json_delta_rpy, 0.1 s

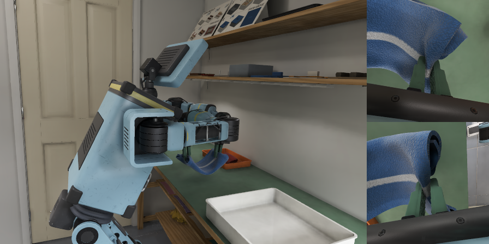R 356 118 929, 13 0 -99, -99 0 -13, 10. L 536 115 928, -12 -2 -99, 99 0 -12, 10. Base. Camera -183 -1039 1341, 40 90 -17, 92 -40 4

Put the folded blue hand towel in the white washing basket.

{"right": {"position": {"x": 2.6, "y": -19.5, "z": 12.3}, "grip": 0.05}, "left": {"position": {"x": 1.2, "y": -19.6, "z": 12.4}, "grip": 0.05}}
